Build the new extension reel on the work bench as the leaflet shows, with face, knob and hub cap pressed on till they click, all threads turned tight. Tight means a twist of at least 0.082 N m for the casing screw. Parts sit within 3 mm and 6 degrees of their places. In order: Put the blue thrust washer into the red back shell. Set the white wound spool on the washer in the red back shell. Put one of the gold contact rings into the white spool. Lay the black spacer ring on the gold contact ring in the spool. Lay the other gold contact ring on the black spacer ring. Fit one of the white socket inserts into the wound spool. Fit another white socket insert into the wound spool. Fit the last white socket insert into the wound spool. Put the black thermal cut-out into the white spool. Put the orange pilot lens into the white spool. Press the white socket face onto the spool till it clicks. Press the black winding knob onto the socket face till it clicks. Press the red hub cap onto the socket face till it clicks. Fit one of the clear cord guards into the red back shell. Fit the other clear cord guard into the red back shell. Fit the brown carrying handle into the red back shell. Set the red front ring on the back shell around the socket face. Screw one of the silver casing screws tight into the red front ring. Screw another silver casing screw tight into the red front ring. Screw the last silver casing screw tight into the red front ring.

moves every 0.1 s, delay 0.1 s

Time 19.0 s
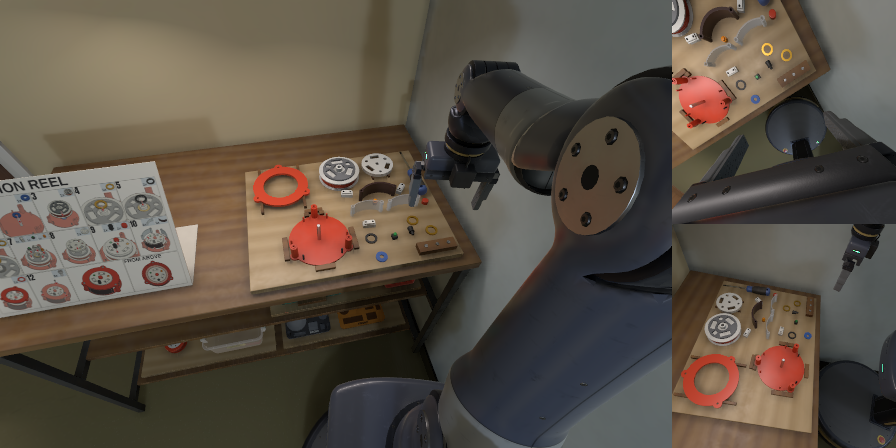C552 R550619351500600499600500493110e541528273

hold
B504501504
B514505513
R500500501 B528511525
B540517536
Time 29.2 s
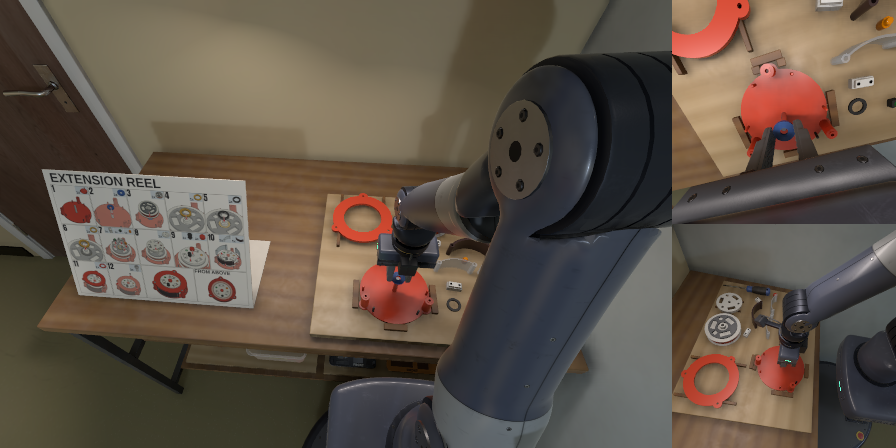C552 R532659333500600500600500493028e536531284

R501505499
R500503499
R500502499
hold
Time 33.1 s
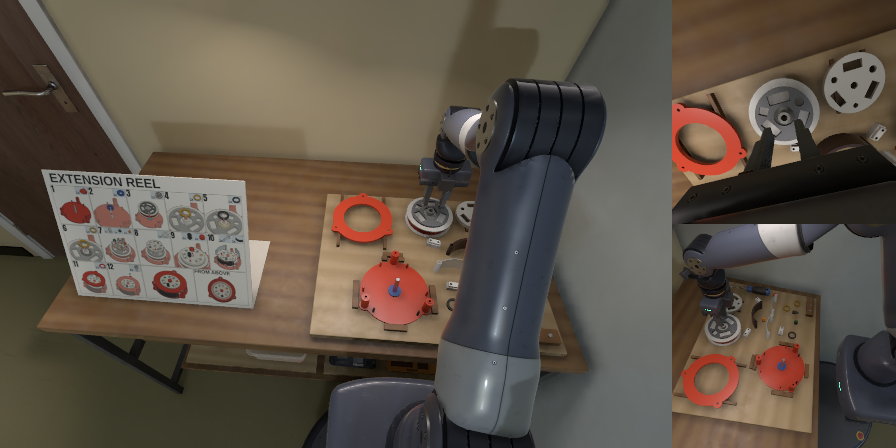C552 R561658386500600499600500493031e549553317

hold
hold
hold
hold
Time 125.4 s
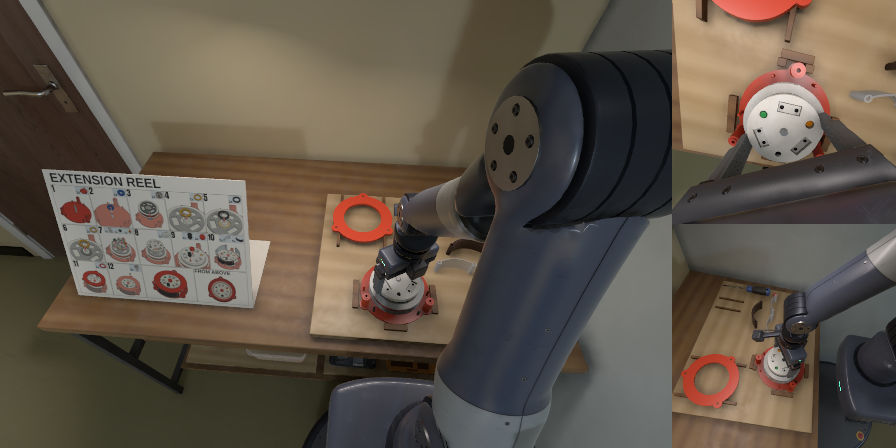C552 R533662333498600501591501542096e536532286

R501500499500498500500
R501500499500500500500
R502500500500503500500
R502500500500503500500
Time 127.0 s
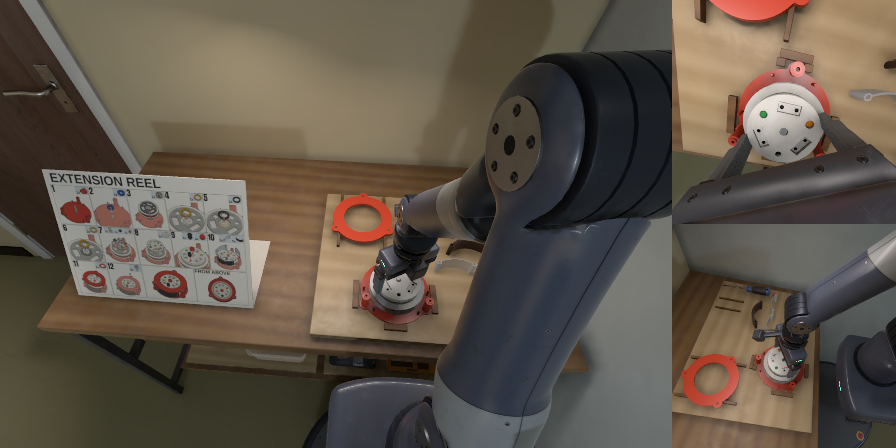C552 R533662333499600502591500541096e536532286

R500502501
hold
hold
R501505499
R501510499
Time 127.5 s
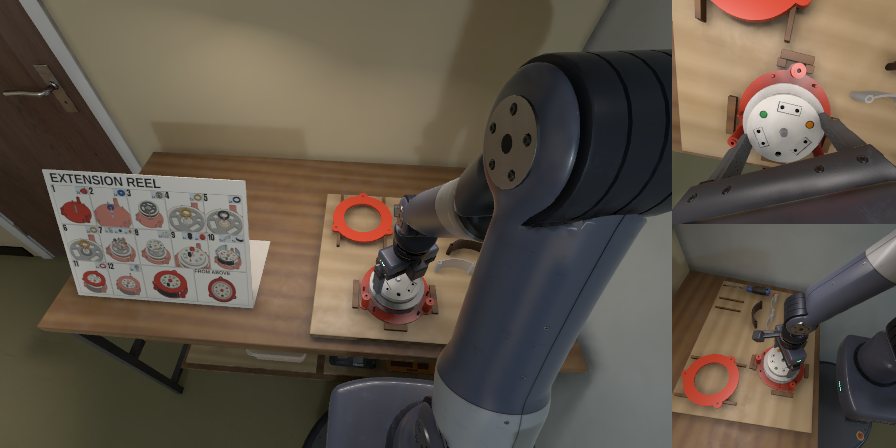C552 R533663333499600502591501542096e536532287

R501514499
R501517500
hold
hold
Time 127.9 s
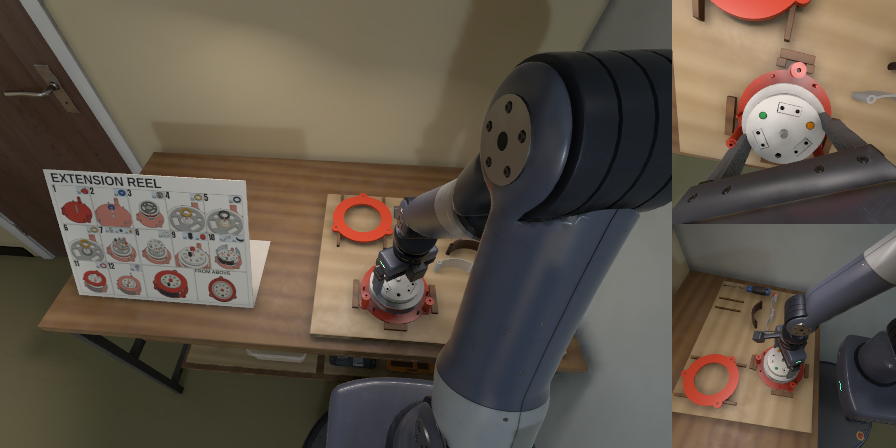C552 R533664334498600502591501542097e536533289

R501507499
R501502499
R501498499
R501495499
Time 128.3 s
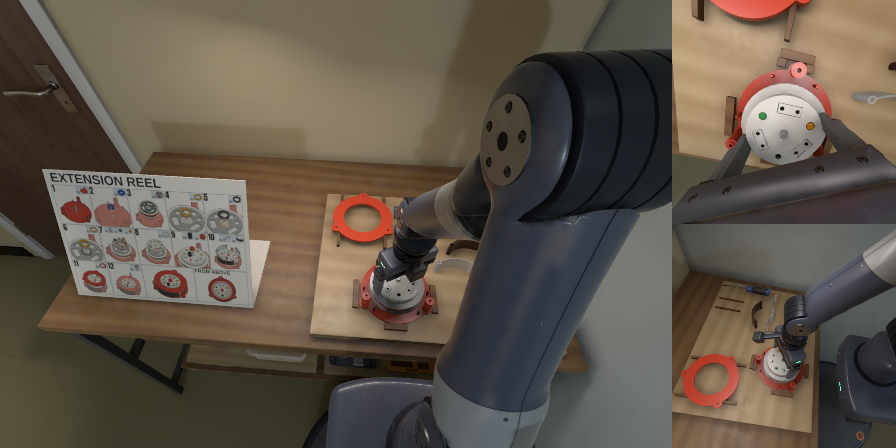C552 R533664333498600502591501542096e536533288

R500494500
R500494500
hold
hold
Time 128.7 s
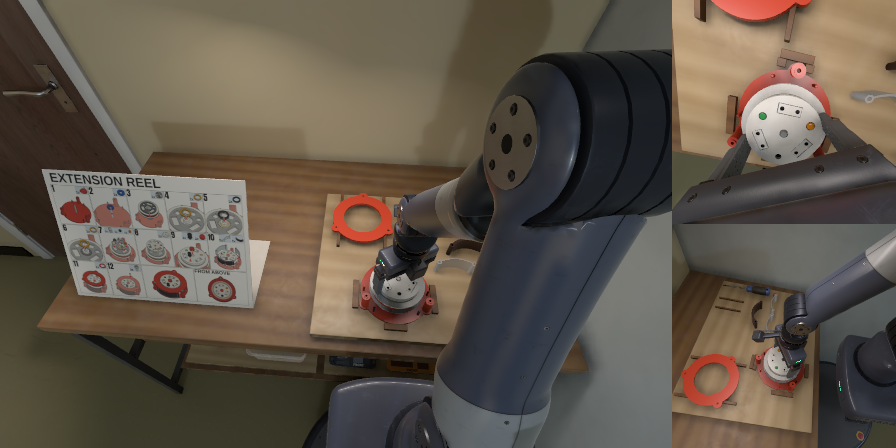C552 R533663333499600502591500542096e536532287

hold
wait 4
R501501500
R501503500
R500504500
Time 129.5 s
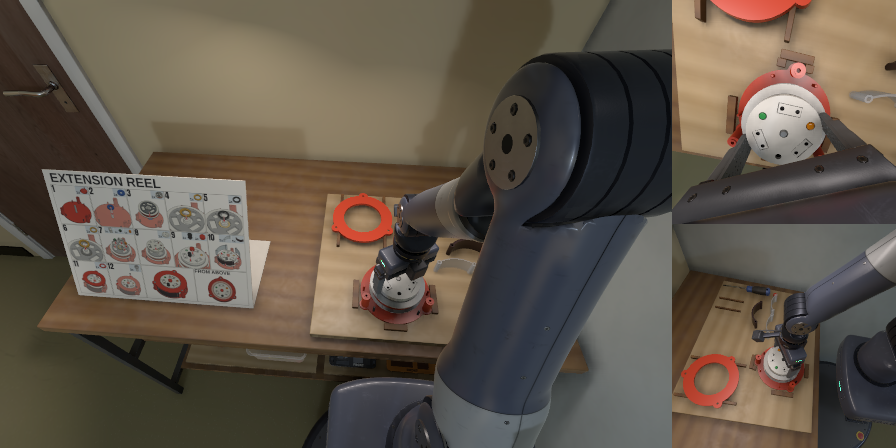C552 R533663333499600502591500542096e536532287

R500503500
hold
R501499500500500500511
hold
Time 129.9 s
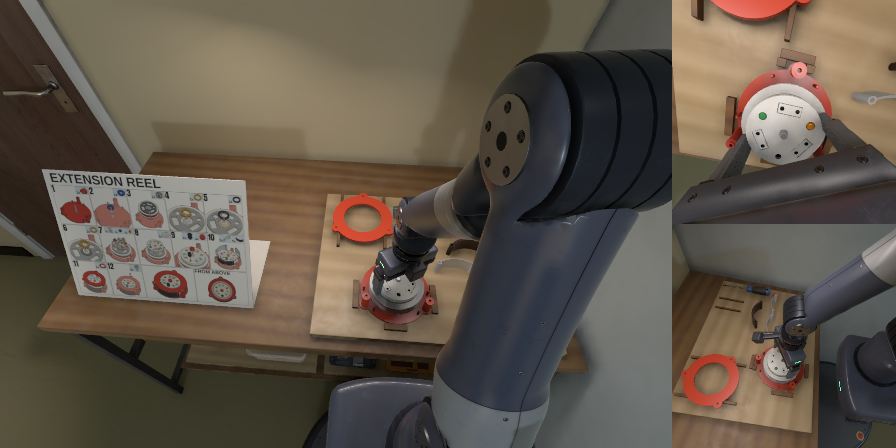C552 R533664333499600502591501542096e536533288

hold
R500500499
hold
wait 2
R502488499
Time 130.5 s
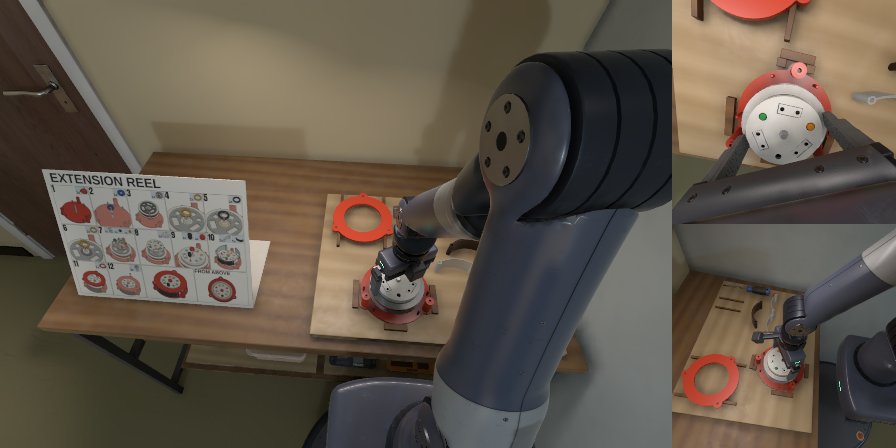C552 R533664333499600502591500542107e536533288

R505478499499501500500
R516479497496504499500
R528486495491507497460
R541493493487510496460
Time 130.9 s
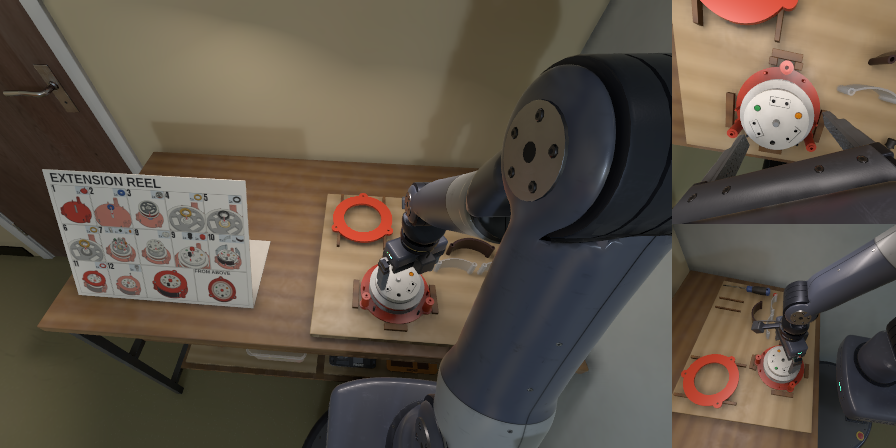C552 R538657333500600497592501538107e538531283

R549499492485512496460
R552501492483512497460
R553500491483512497460
R554500491483512496460
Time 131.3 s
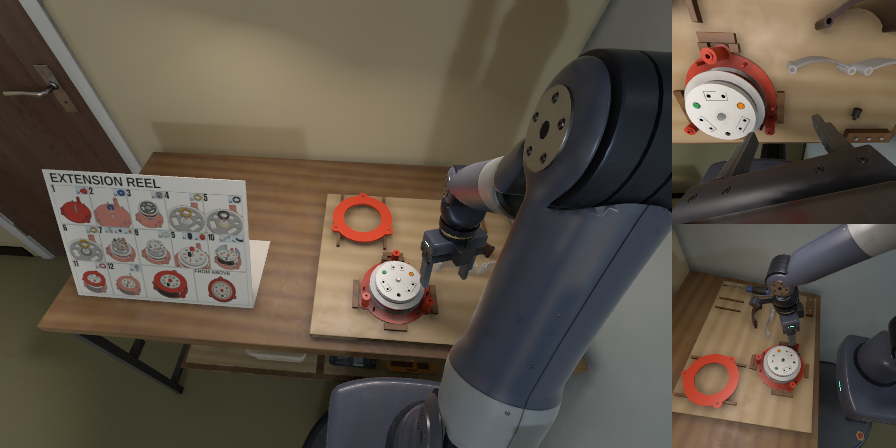C552 R558656329502597474598504521074e545534289

R552500491483512496460
R551500492483512497465
R550501492484511498500
R541506493487509498500
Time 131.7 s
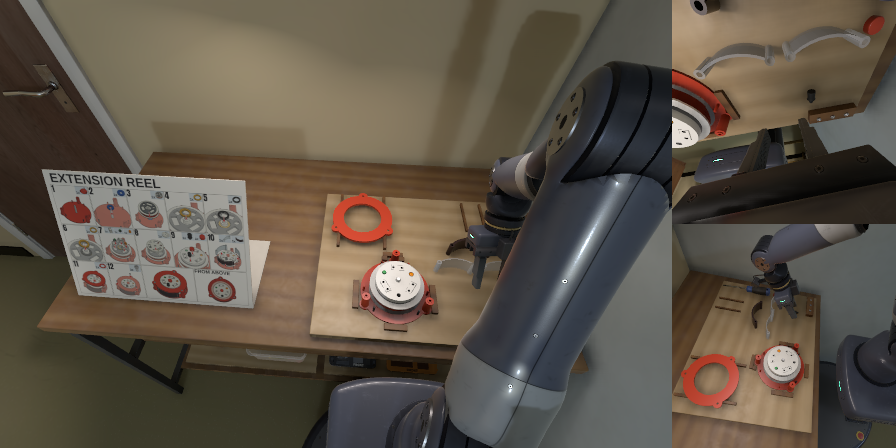C552 R581655326499587450600502502038e557541300

R531511495491507498500
R518515497495504499500
R507518498498501499500
R502514499499500499500
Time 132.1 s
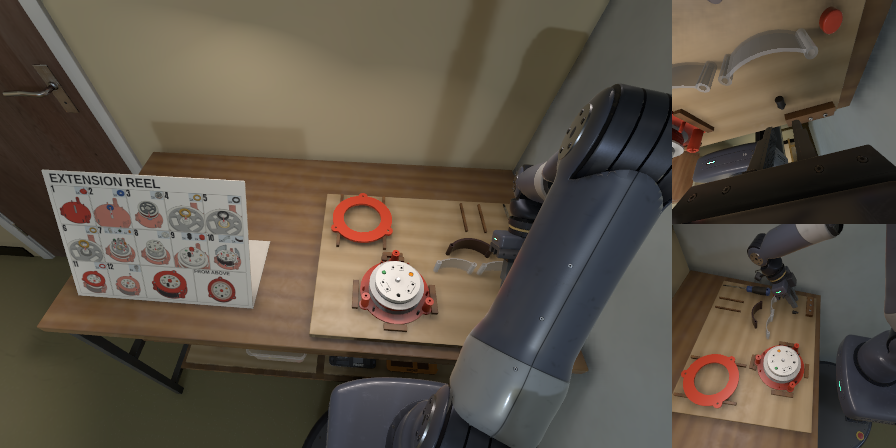C552 R592661324495580441600501492025e567550308

R500508499
R500503500
hold
hold
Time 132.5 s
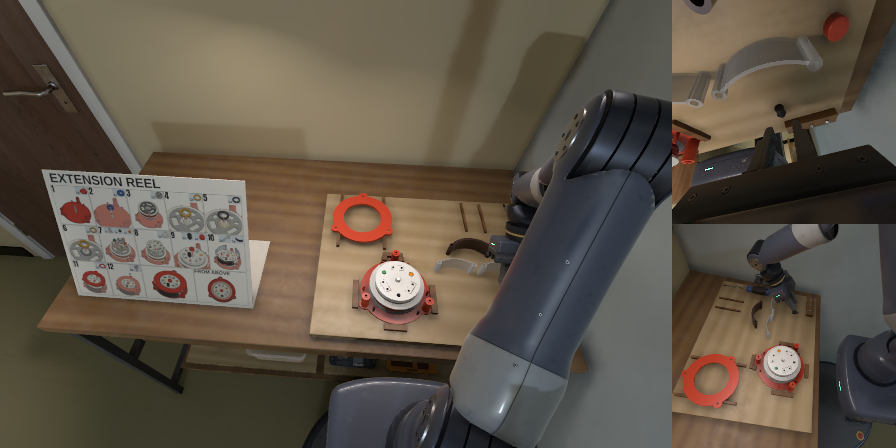C552 R593664324495580440600500492025e569553310

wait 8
R500509498
R500519498
R500520499
R500515500
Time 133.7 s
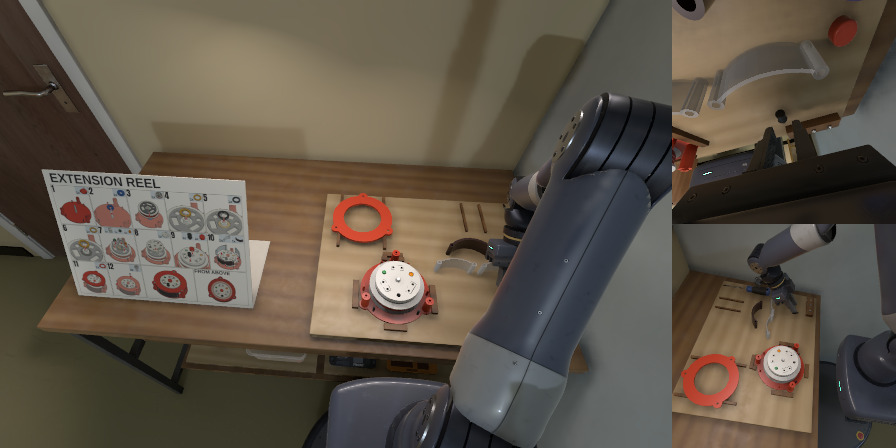C552 R593668324495580440600500492025e570555312

R499510500
R499507499
R500503499
hold
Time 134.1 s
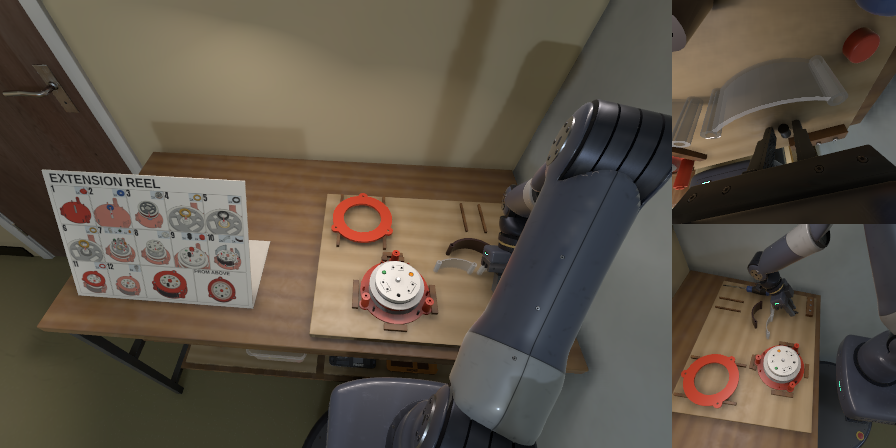C552 R592673324495580440600500492025e571558315

R500500499500500500474
hold
hold
hold
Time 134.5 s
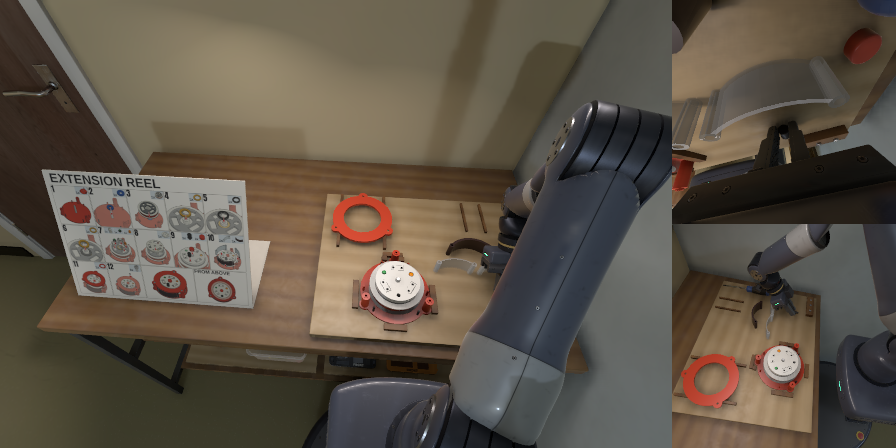C552 R592673324495580440600500492014e571558315

hold
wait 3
R500488499
R500474499
R499463499501500501500
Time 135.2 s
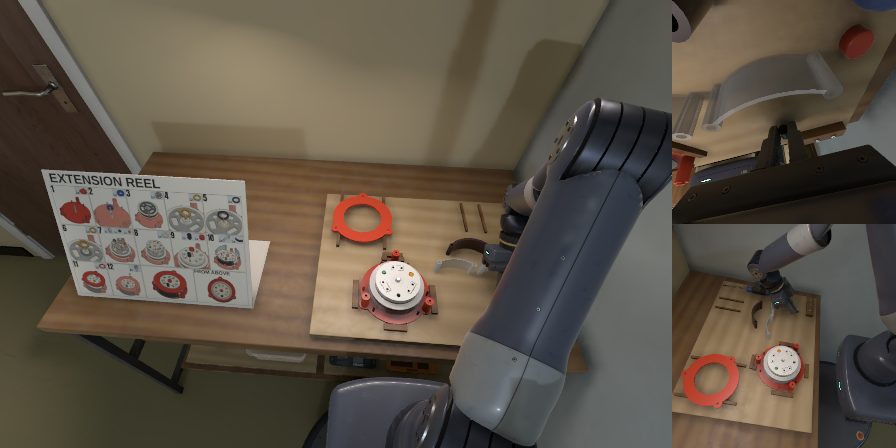C552 R592670324496580440600500492013e571557314

R497460499501498503500
R490467499502493509500
R483479500504488516500
R476490500506484521500
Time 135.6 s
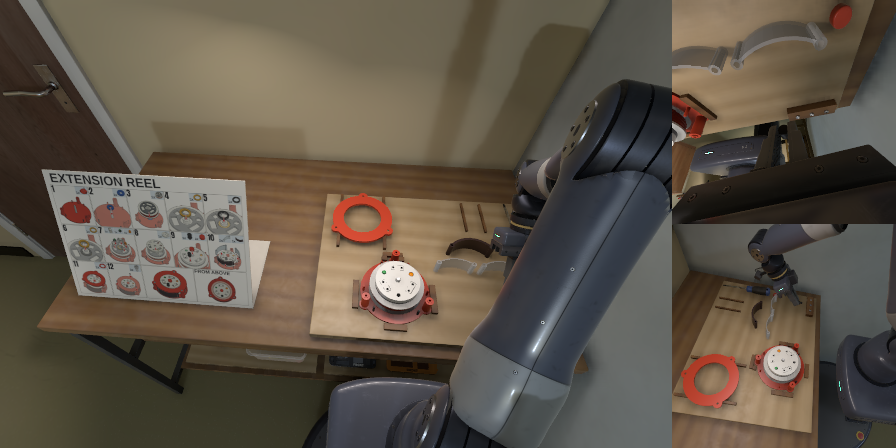C552 R589655324492581442600510500013e566548306

R472496500507481525500
R471499499508479526500
R471500499510479526500
R471500500511480525500
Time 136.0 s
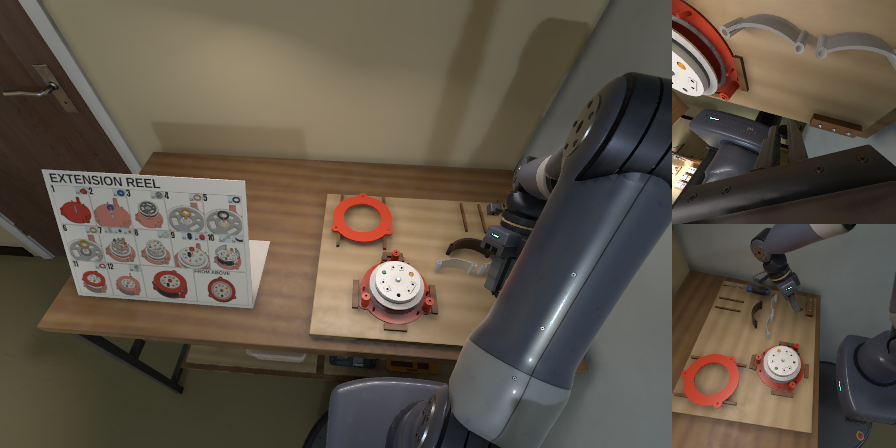C552 R578654324478582447585543531013e564545303

R472499500511480525500
R472499500512480525500
R472499500513481524500
R471498499515481524500
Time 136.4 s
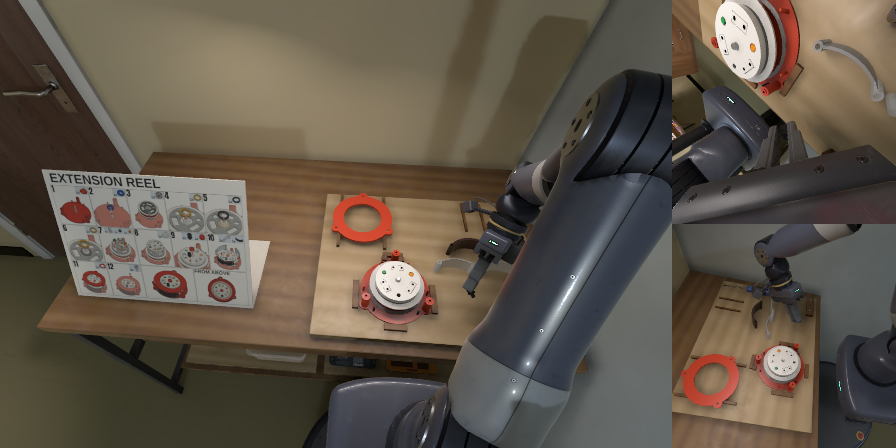C552 R565653324462579452551561561013e562544302

R471498499515481524500
R472499500515482523500
R472499500517483523500
R472498499518484522500
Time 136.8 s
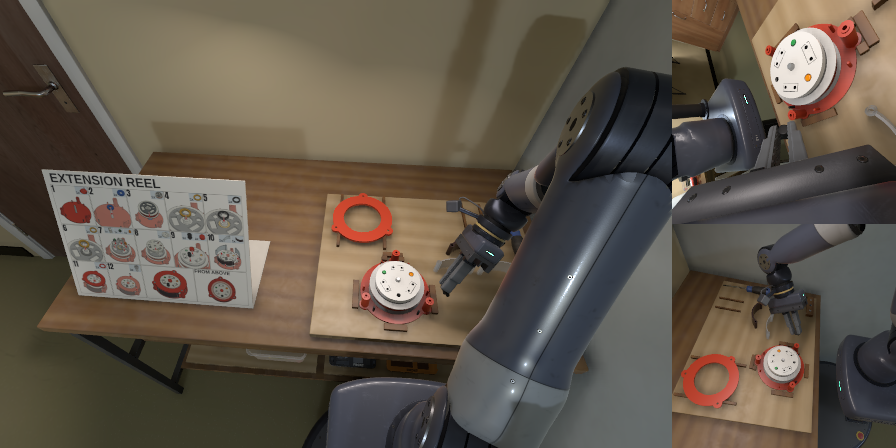C552 R552653324447573457509555583013e561543302

R472497499518484521500
R473498500518484521500
R473498500518485520500
R475498499517487518500
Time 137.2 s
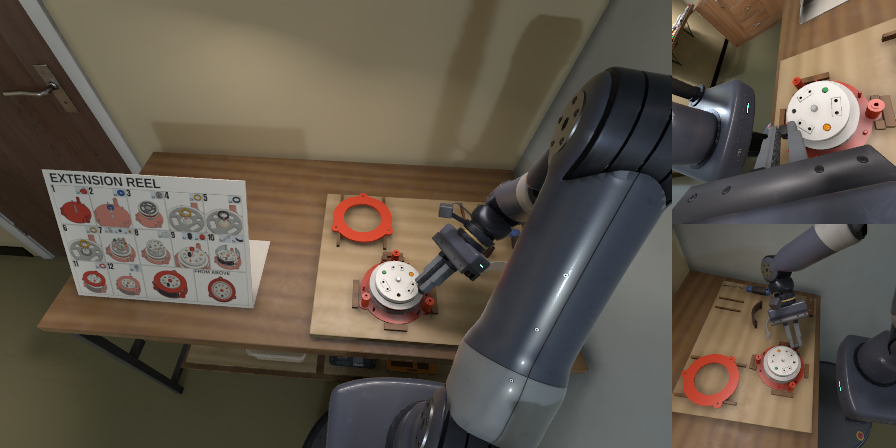C552 R540652324434565462474528592013e560544303

R479499499515490516500
R486503499511493512500
R492506499506496507500
R496507499503498503500
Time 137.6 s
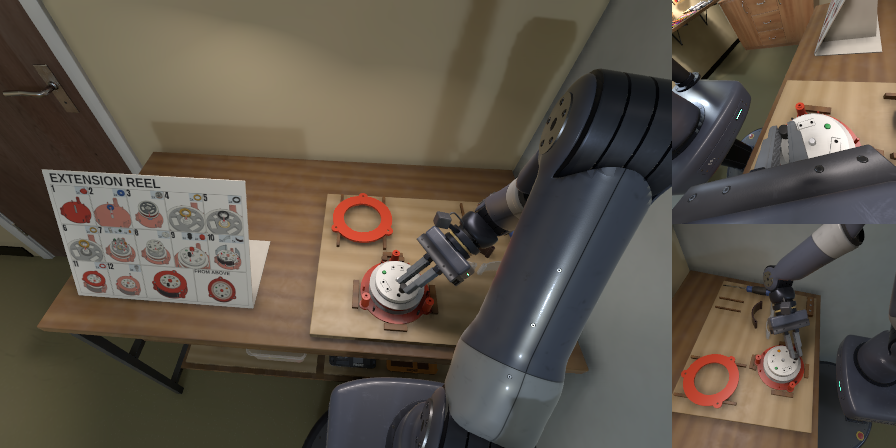C552 R532653324426558464458502591013e559545305

R499506500
hold
hold
hold
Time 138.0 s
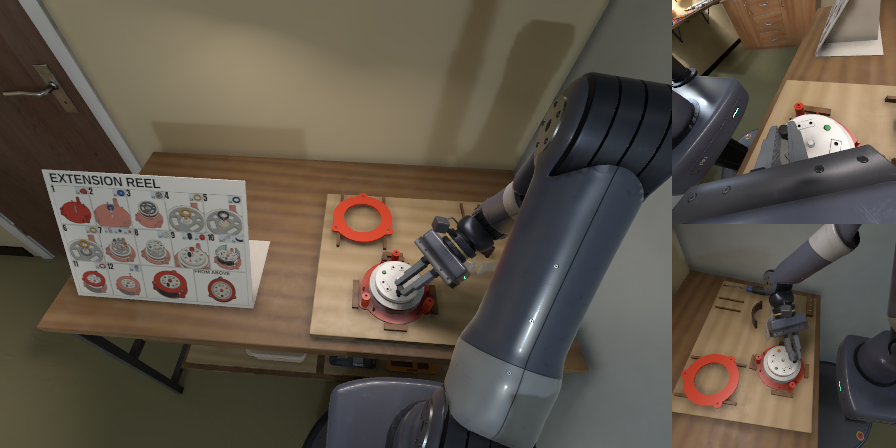C552 R531655324426557465457500590013e560547307

R500500499
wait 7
R501501500
R501503500499499500500
R501504499
R500504499
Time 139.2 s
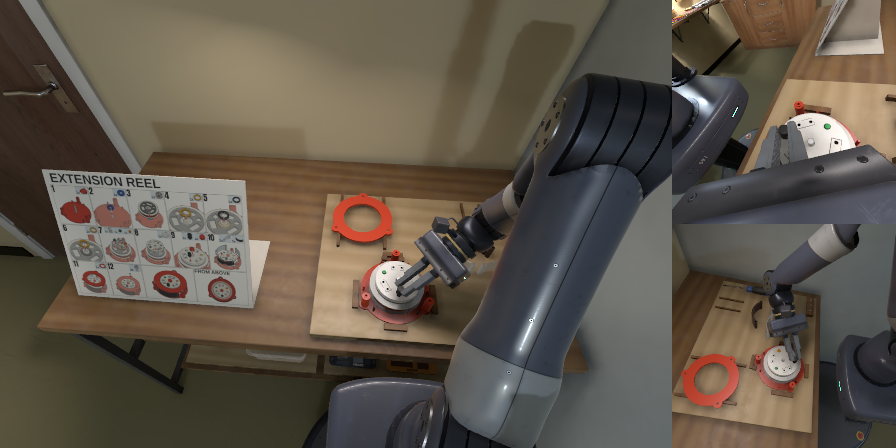C552 R532656324426557464456501590013e560548308

R500504499
R500504500
hold
hold
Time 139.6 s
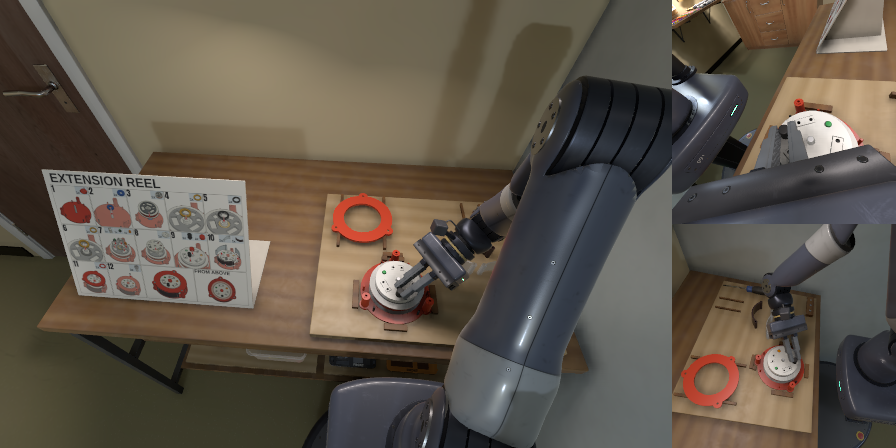C552 R532658324426557463456501590013e560549310

hold
R499503499
R499507498
R499510499
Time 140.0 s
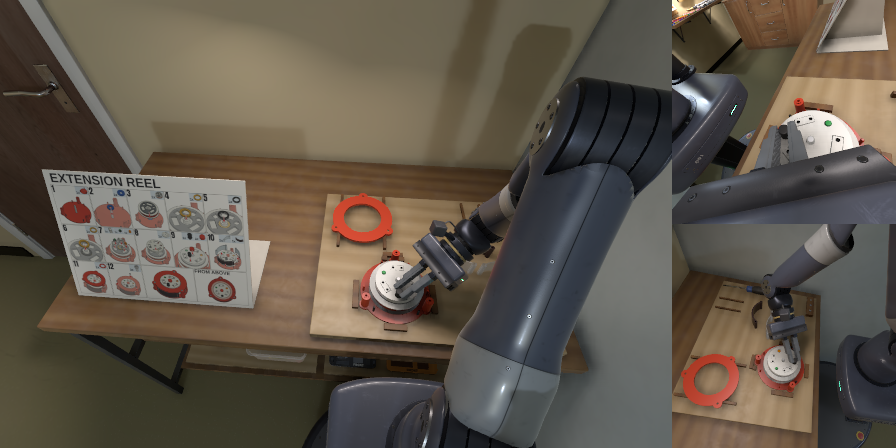C552 R531658324426556463456501590013e561549310

R498511499
R498512500
R499510500
R500505500
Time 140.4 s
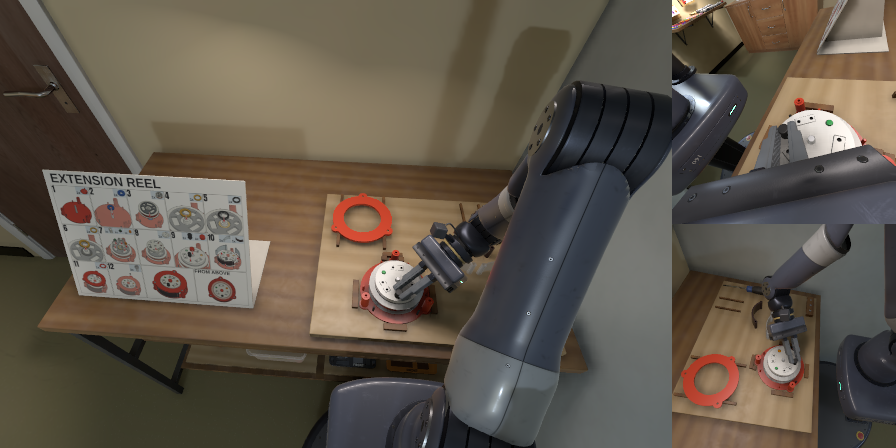C552 R531659324425554463456501590013e561551312

R501501501
R501498501
R501496501
R501495500
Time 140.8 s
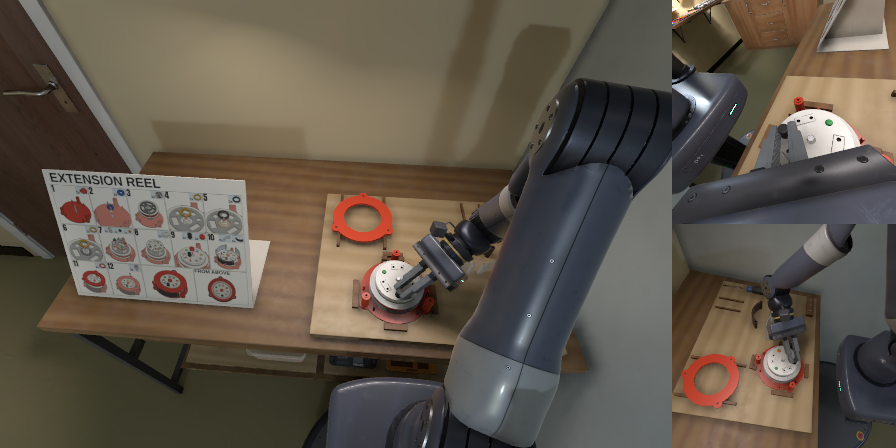C552 R531659324426557463456501590013e561550311

R500495499
hold
hold
hold
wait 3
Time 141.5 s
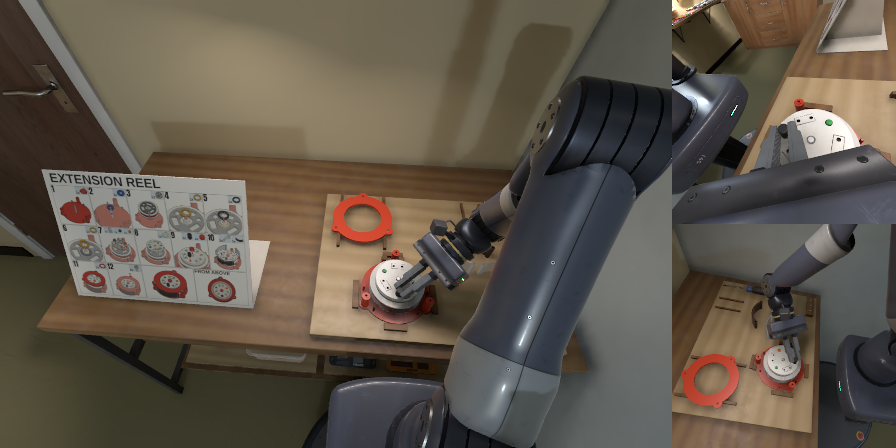C552 R531658324426557463456501590013e560549310

hold
R500502500
R500504500
hold
R500500499500500500511
hold
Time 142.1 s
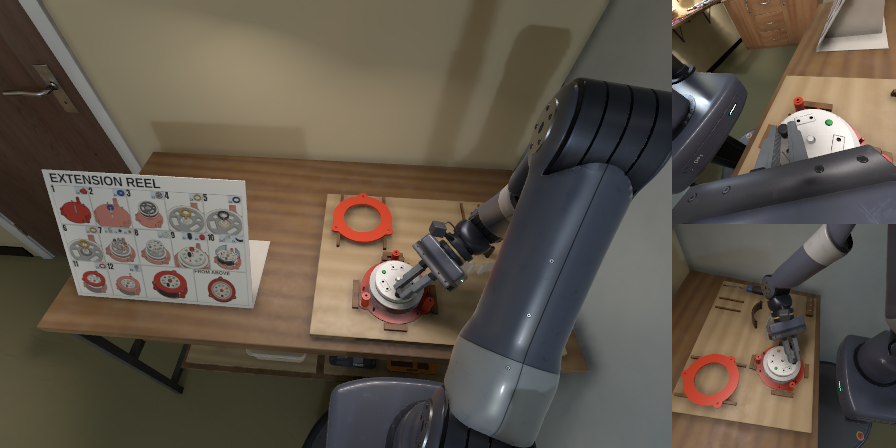C552 R531659324426557463456501590013e561550310

hold
hold
hold
hold
R502490500
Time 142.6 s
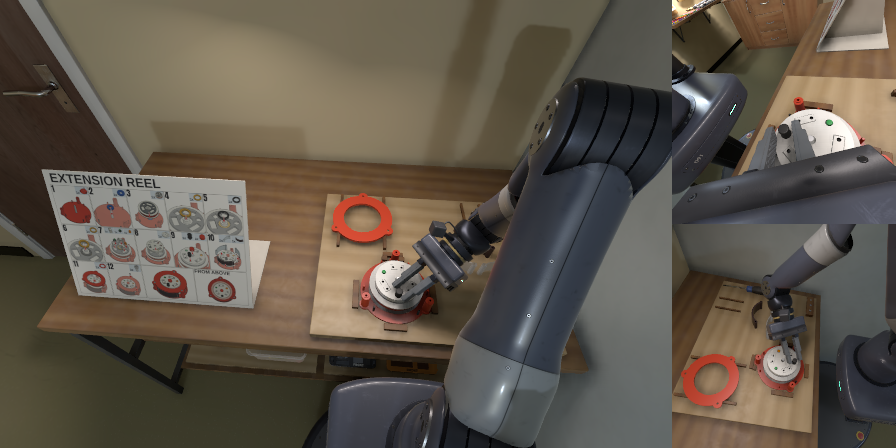C552 R531659324426557463456501590024e561550310

R504481501500502498505
R513484502499505494500
R523492504498509489500
R532498508497513485500
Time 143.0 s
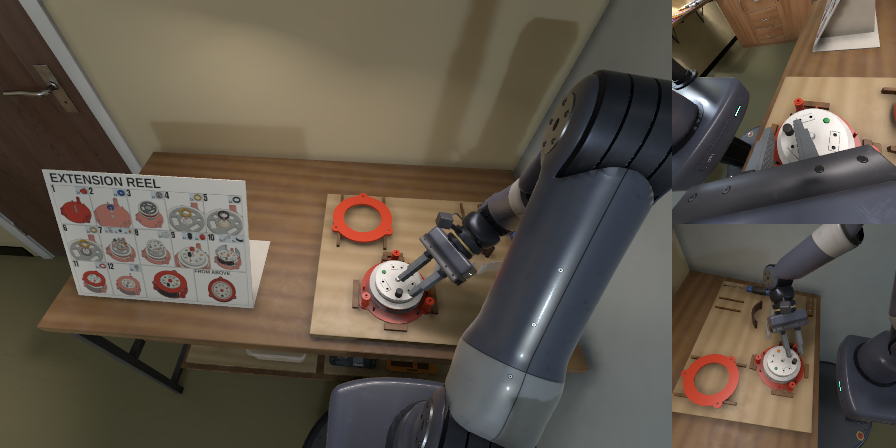C552 R535653325428561466461505592029e560545305

R539501510495516482500
R543503510495517481500
R543503510495518481500
R544503510495519482500
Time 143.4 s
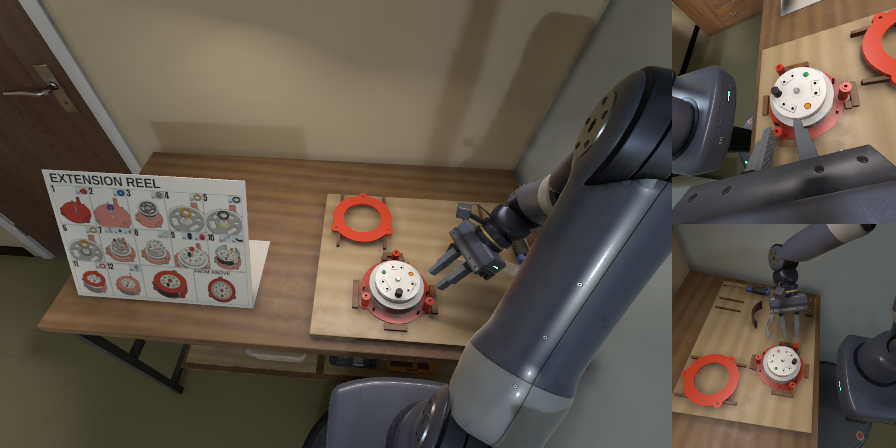C552 R552654329440577478488519597029e562541298

R545502510496519482500
R545502510496519482500
R545502510497520483500
R547502510498521483500
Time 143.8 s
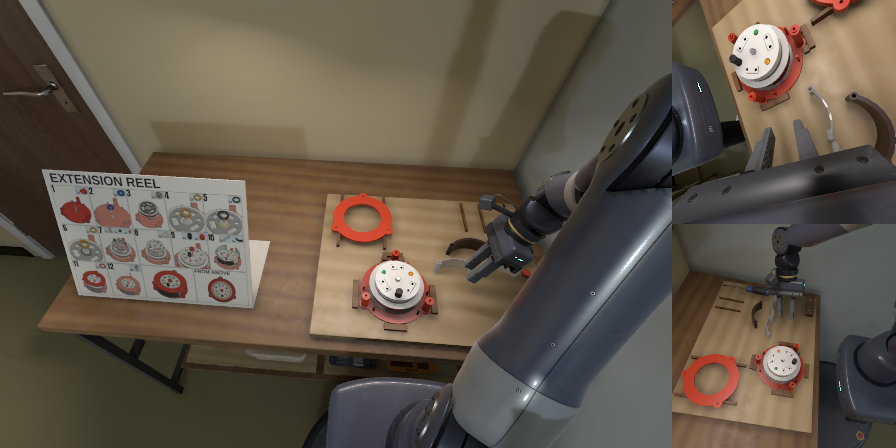C552 R572655334458590487522524595029e565540294

R547501510498521483500
R547501510498521484500
R548501510499521484500
R547501510500521485500
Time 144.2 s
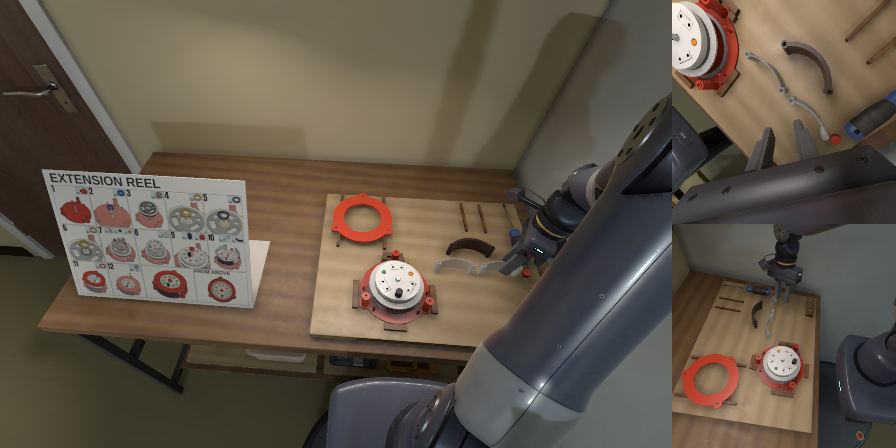C552 R593656338478597495556517581029e568540292

R544501509501520487500
R537505508501517489500
R528510506501513491500
R516514503501507494500
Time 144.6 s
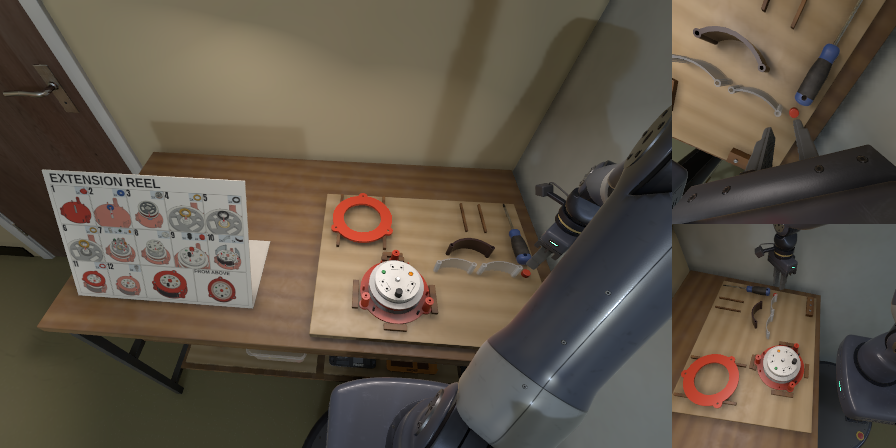C552 R611658342496600499578504562029e572543294

R506516501500503497500
R501513500
R500508500
hold
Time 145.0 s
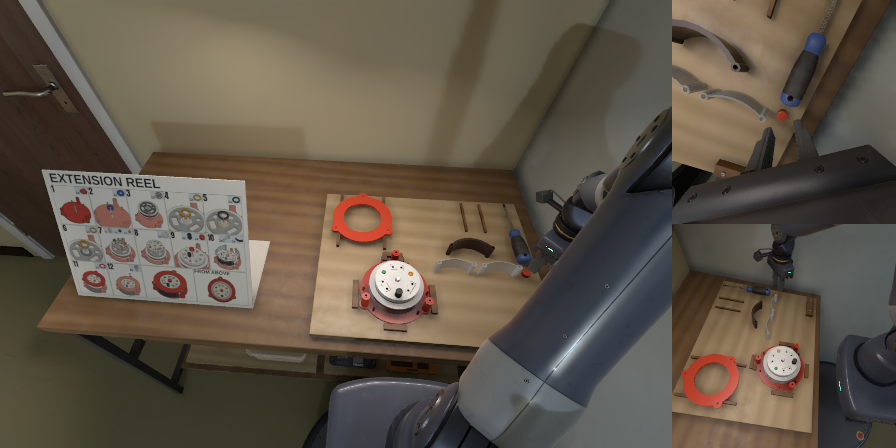C552 R614664343500600499581501558029e574546297

hold
hold
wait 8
R500510499
R500521499
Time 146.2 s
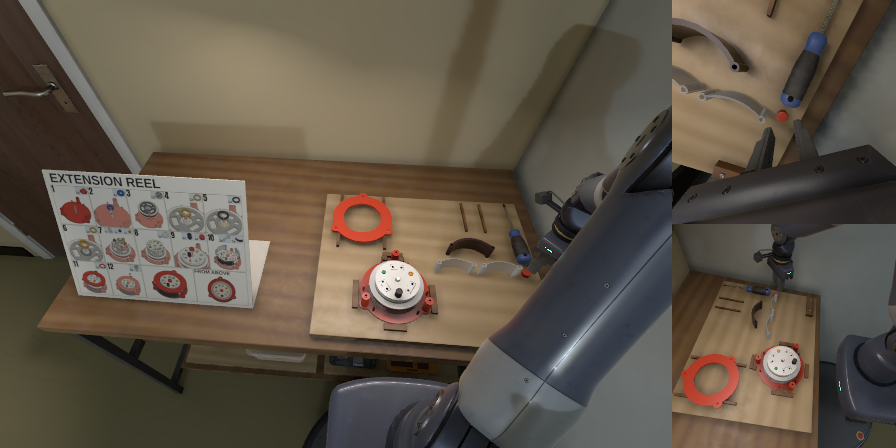C552 R614664343500600500581501558029e575546297

R499523499
R499519499
R499513499
R500507499
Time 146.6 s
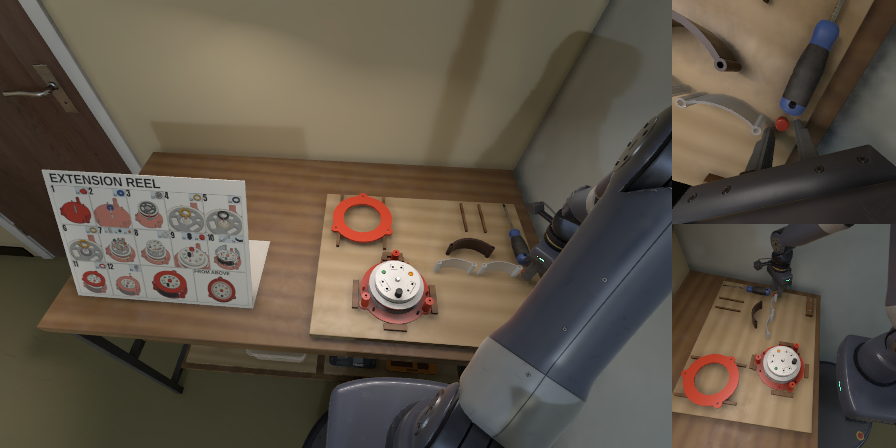C552 R614673343500600500581501558029e578550301

hold
R500500500
R500499500500500500471
hold
